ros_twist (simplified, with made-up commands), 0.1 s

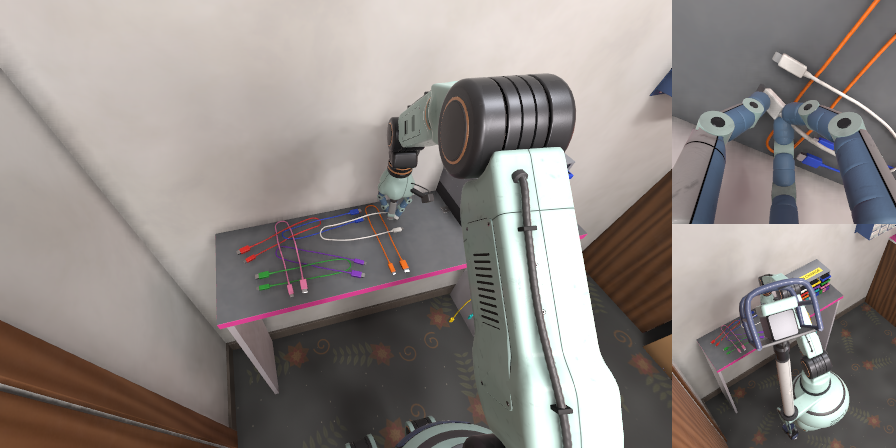R 556 -107 895, -1 0 -100, -3 100 0, 7, tips 0 -23 153, 7 3 145, -4 2 145. Base. Head -15 50. Camera 47 190 1524, 62 -17 -77, -26 -97 0

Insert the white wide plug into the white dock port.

twist: {linear: {x: 0.000, y: 0.000, z: 0.000}, angular: {x: 0.00, y: 0.00, z: 0.00}}
gripper: {position: 0.000}
thumb: {thumb_x: 0.000, thumb_y: 0.000, thumb_z: 0.000}
index: {index_x: -0.038, index_y: -0.006, index_z: -0.019}
middle: {middle_x: 0.000, middle_y: 0.000, middle_z: 0.000}
cmd_vel: {linear: {x: 0.000, y: 0.000}, angular: {z: 0.00}}
head: {pan: 0.00, tilt: 0.00}
